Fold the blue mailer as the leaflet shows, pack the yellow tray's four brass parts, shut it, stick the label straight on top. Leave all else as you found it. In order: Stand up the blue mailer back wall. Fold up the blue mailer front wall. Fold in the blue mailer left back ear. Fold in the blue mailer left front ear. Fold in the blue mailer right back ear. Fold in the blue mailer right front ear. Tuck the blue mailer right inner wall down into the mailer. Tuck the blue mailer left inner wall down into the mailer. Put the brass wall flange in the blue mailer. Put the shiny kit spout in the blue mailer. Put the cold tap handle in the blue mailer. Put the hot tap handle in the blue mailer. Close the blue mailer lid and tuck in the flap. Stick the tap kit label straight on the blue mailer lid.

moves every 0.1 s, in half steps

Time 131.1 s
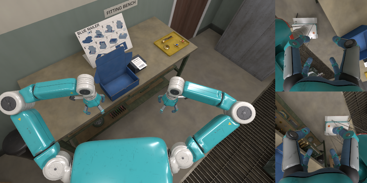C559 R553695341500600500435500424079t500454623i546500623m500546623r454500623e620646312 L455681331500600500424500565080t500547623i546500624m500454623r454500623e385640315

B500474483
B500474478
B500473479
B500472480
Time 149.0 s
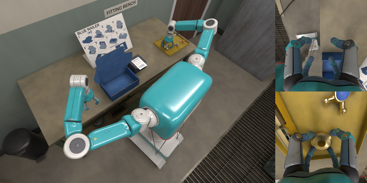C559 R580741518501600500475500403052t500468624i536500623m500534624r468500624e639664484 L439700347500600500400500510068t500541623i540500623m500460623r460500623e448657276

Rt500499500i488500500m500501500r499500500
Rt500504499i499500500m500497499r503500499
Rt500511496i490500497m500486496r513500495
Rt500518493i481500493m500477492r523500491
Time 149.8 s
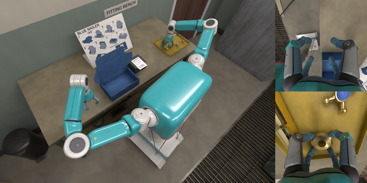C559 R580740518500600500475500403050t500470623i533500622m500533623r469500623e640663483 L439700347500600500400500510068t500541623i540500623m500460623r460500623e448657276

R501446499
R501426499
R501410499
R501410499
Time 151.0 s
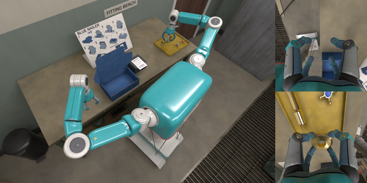C559 R577716513500600500476500403050t500470623i533500622m500533623r469500623e642658481 L439700347500600500400500510068t500541623i540500623m500460623r460500623e448657276

R443494414500494500500
R441496408
R441494408499496501500
R439494407499496501500
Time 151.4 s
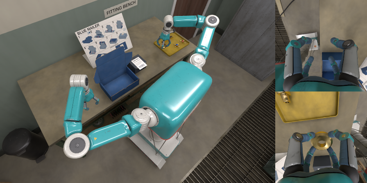C559 R562715492500600500479500402050t500470623i533500622m500533623r469500623e636656483 L439700347500600500400500510068t500541623i540500623m500460623r460500623e448657276

R439494407500496500500e444486516
R439494407500496500500e436482515 Le501494501
R441494408500494500500e427486515
R441496408e419486512
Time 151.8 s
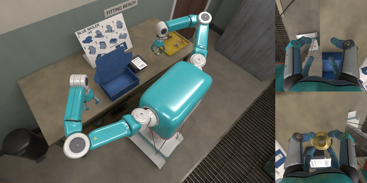C559 R549715472500600501483501401050t500470623i533500622m500533623r469500623e622653486 L439700347500600500400500510068t500541623i540500623m500460623r460500623e449657276

R441496408497496500500e412486507
R439494407497496500500i476501492m499473490r526501489e406484501
R441494408500496500500i476501492m499473490r526501489e404484495
R441494408500494500500t500519493i476501491m499473490r526501489e399486487
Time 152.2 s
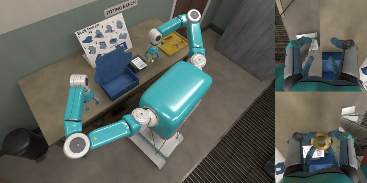C559 R536715452500600500486500401050t500470623i533500623m500533623r469500623e602650486 L439700347500600500400500510068t500541623i540500623m500460623r460500623e449657276

R439494409i476501491m499473490r526501489e396488478
R436494412500496500500i476501491m499473490r526501489e395490471
R432496413i476501491m499473490r526501489e396490462
R426496419499498501500i476501491m499473490r526501489e399494454
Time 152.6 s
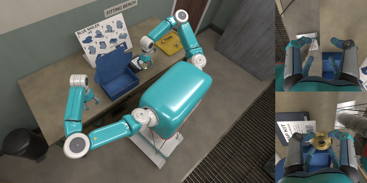C559 R521715432500600500489500401050t500470623i533500623m500533623r469500623e579648480 L439700347500600500400500510068t500541623i540500623m500460623r460500623e449657276

R421498425499498501500i476502491m498473490r526501489e405500449
R416498431i476502491m498473490r526502489e408504443
R411498435i476502491m498473490r526502489e412506436 L501496501
R411498438i476502491m498473490r526502489
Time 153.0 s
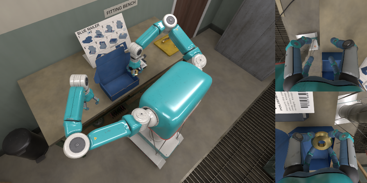C559 R505715419500600500489500401050t500470623i533500623m500533623r469500623e559648467 L439700347500600500400500510068t500541623i540500623m500460623r460500623e449657276

R409498439i476502491m498473490r526502489 L501498499
R409500439i476502491m498473490r526502489
R415506442i476502491m498473490r526502489
R437528457i476502491m498473490r526502489e451526437
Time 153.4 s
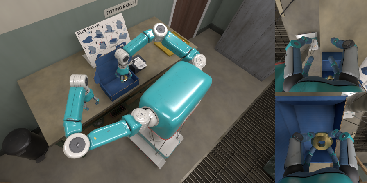C559 R484717405501600500490500401050t500470623i533500623m500533623r469500623e543653451 L439700347500600500400500510068t500541623i540500623m500460623r460500623e449657276

R462554476i476502491m498473490r526502489
R483570491i476502491m498473490r526502489
R496574498i476502491m498473490r526502489
R500566500i476502491m498473490r526502489
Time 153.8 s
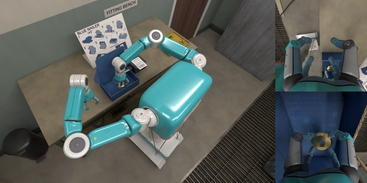C559 R481733403500600500489500401050t500470623i533500623m500533623r469500623e537662446 L439700347500600500400500510068t500541623i540500623m500460623r460500623e449657276

R501554499i476502491m498473490r526502489
R501538499i476502491m498473490r526502489e494518497
R501526499t500515495i481502494m498479493r520502493
R503512500t500505499i493501499m499493499r507501499
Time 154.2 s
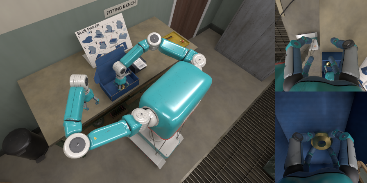C559 R481741403500600500490500401050t500470623i533500623m500533623r469500623e536667446 L439700347500600500400500510068t500541623i540500623m500460623r460500623e449657276

Rt500499500i501500500m500501500r499500500
Rt500498500i502500500m500502500r498500500
Rt500497500i503500500m500503500r497500500
Rt500496500i504500500m500503500r496500500
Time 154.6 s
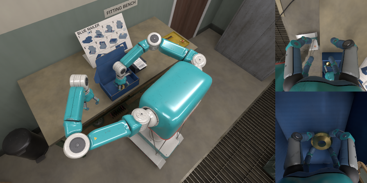C559 R481741403500600500490500401056t500467623i536500623m500537623r466500623e536667446 L439700347500600500400500510068t500541623i540500623m500460623r460500623e449657276

Rt500491500i507500500m500505500r493500500
Rt500491500i508500500m500503500r492500500
Rt500492500i507500501r493500500
Ri506500501r494500500
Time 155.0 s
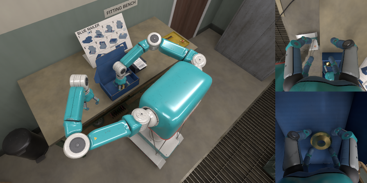C559 R481741403500600500490500401068t500458623i541500623m500540623r460500623e536667446 L439700347500600500400500510068t500541623i540500623m500460623r460500623e449657276

Rt500501500
Rt500503500i504500500r501500500
Rr503500500
hold
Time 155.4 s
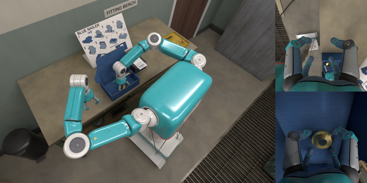C559 R481741403500600500490500401067t500459623i544500623m500540623r458500623e536667446 L439700347500600500400500510068t500541623i540500623m500460623r460500623e449657276

Rt500501500
R501494499t500501500i499500500m500498500
R501472499t500505499i492500500m500493499r507500499
R500442497t500508499i487500499m500489498r511500498
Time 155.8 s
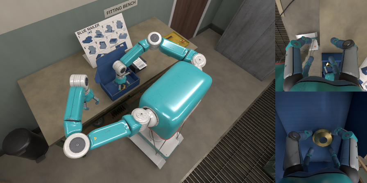C559 R481739403500600500490500401063t500461623i542500623m500538623r461500623e537666446 L439700347500600500400500510068t500541623i540500623m500460623r460500623e449657276

R501412499t500499500i497500500m500502500r499500500
R507398502t500498501i500500501m500504501r498500501e515446502
R526406514i502500501e529442520
R550426531e542450543
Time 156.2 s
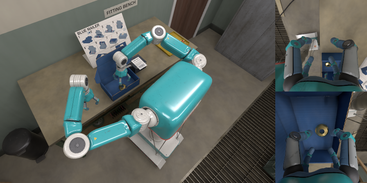C559 R484718405500600500490500401062t500462623i538500623m500537623r463500623e540655448 L439700347500600500400500510068t500541623i540500623m500460623r460500623e449657276

R573456547e558462566
R588482558e567474577
R596492561e576480577
R596494561e582482572
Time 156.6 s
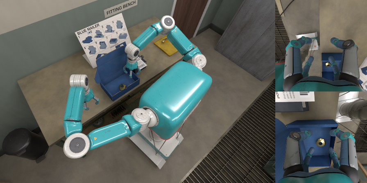C559 R503714418499600500489500401062t500462623i538500623m500537623r463500623e555648464 L439700347500600500400500510068t500541623i540500623m500460623r460500623e449657276

R592494562
R589496565
R584496572
R578498580
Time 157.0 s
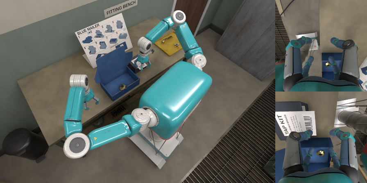C559 R521714433499600500489500401062t500462623i538500623m500537623r463500623e574648478 L439700347500600500400500510068t500541623i540500623m500460623r460500623e449657276

R570500585e601506543
R564500591e600508533
R558500593e599512526
R556502595e597518520
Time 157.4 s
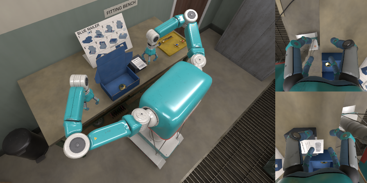C559 R535714453500600499489499401062t500462623i538500623m500537623r463500623e596650486 L439700347500600500400500510068t500541623i540500623m500460623r460500623e449657276

R555502596503498500500e596518513
R555502596e589516506
R556502595e584516500
R555502596e577514495
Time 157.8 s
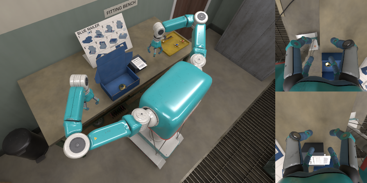C559 R547715474500600500490500400062t500462623i538500623m500537623r463500623e616653487 L439700347500600500400500510068t500541623i540500623m500460623r460500623e449657276

R555502596500500500500e568514492
R555502596e559512490
R556502595e552510488
R555502596
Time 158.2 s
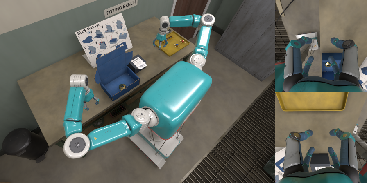C559 R558716495500600500490500400062t500462623i538500623m500537623r463500623e629656485 L439700347500600500400500510068t500541623i540500623m500460623r460500623e449657276

R555500596
R555502596
R555502596503500500500
R555502596
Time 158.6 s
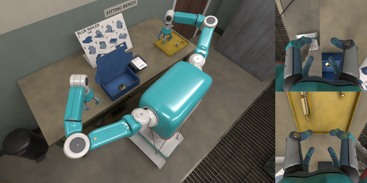C559 R569717514500600500490500400062t500462623i538500623m500537623r463500623e635659484 L439700347500600500400500510068t500541623i540500623m500460623r460500623e449657276

R555500596
R556502598
R555504596e487508506
R551510589e477506510
